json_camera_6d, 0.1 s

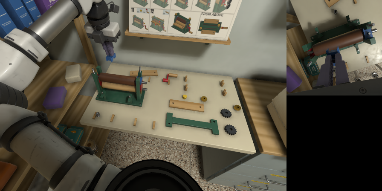R -136 -177 576, 5 52 85, 96 22 -20, 7. Base. Head 10 50. Camera 603, 0 -65 -76
{"arm": {"position": [-0.136, -0.177, 0.576], "rotation": [0.291, -0.824, 0.486, 0.955, 0.222, -0.196], "gripper": 0.007}, "base": [0.000, 0.000, 0.000], "head": [0.183, 0.868]}

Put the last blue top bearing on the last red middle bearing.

{"arm": {"position": [-0.187, -0.194, 0.588], "rotation": [0.200, -0.846, 0.494, 0.979, 0.153, -0.134], "gripper": 0.000}, "base": [0.000, 0.000, 0.000], "head": [0.181, 0.868]}
